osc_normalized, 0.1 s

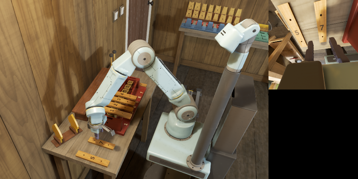R 440 259 104, 0 0 -100, 4 -100 0, 40. Base. Camera 59 870 979, 24 -75 -62, -94 -35 5

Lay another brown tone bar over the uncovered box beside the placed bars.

[-0.011, 0.137, -0.048, 0.000, 0.000, 0.000, -0.11, 0.000, 0.000, 0.000]
